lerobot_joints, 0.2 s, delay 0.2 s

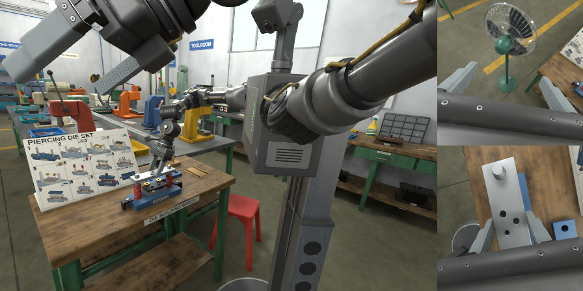R joints 84 39 -102 115 -54 -21 -68, 515 -158 130, 29 32 -90, 73 -68 0, 54. L joints 28 116 14 140 -66 4 -39, 410 449 530, 80 4 -60, -6 -99 -15, 110. Torso joints 795. Base. Camera 237 702 536, 0 -96 -29, -100 -1 6
{"right_j1.pos": 84.2, "right_j2.pos": 38.6, "right_j3.pos": -101.9, "right_j4.pos": 115.0, "right_j5.pos": -53.7, "right_j6.pos": -21.4, "right_j7.pos": -68.2, "right_grip.pos": 49, "left_j1.pos": 27.8, "left_j2.pos": 116.3, "left_j3.pos": 14.3, "left_j4.pos": 140.3, "left_j5.pos": -65.5, "left_j6.pos": 4.0, "left_j7.pos": -38.6, "left_grip.pos": 100, "t1.pos": 795.4, "forward.pos": 0.0, "left.pos": 0.0, "turn_left.pos": 0.0}

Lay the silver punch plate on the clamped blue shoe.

{"right_j1.pos": 83.0, "right_j2.pos": 38.6, "right_j3.pos": -102.1, "right_j4.pos": 114.6, "right_j5.pos": -52.7, "right_j6.pos": -22.4, "right_j7.pos": -69.3, "right_grip.pos": 40, "left_j1.pos": 28.3, "left_j2.pos": 116.1, "left_j3.pos": 14.1, "left_j4.pos": 140.4, "left_j5.pos": -65.8, "left_j6.pos": 4.1, "left_j7.pos": -38.7, "left_grip.pos": 100, "t1.pos": 795.6, "forward.pos": 0.0, "left.pos": 0.0, "turn_left.pos": 0.0}
